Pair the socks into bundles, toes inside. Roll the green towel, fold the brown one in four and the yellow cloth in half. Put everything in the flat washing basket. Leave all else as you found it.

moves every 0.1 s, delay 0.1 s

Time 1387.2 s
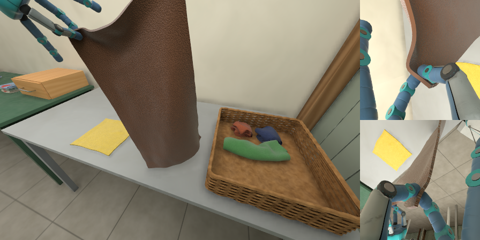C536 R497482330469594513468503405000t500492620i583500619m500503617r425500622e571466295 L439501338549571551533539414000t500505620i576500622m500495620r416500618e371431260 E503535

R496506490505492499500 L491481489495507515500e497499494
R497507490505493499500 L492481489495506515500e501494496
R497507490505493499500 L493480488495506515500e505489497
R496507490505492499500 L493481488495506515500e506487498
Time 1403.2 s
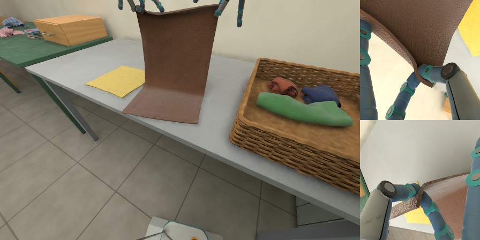C546 R527513384477574563467555423000t500492620i583500619m500502617r425500622e572477285 L466513400517579559479561424000t500506620i576500622m500495620r416500618e410465313 E513546

R494514498501500498500 L492515496501498500500
R492517498 L491518495
R492516497501499498500 L492517494500499500500
R494517496501499498500 L492517493500498501500
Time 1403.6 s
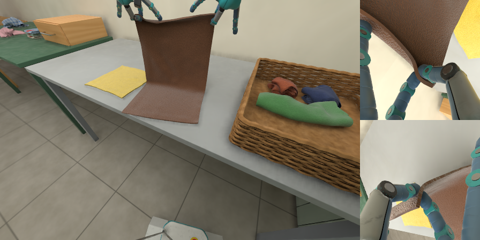C546 R524520383479574564469557424000t500492620i583500619m500502617r425500622e569481284 L463520399516579560480562424000t500506620i576500622m500495620r416500618e407468312 E513546

R494517494500500498500 L492517492
R494517494500500498500 L493516492500499500500
R494516493501499498500 L493516491500499500500
R495516492501499498500 L494517490500498500500
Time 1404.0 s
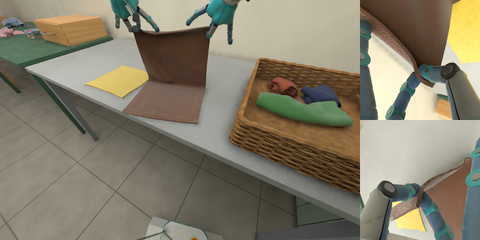C546 R522527382481574564470558424000t500492620i583500619m500502617r425500622e568484284 L460527396514579560482562423000t500506620i576500622m500495620r416500618e405471312 E513546

R496516492501500498500t500519486 L495516490
R496516490500501497500 L494516489
R496517488500501497500 L494516487e493505497
R496516487500501497500 L495517486e492505496
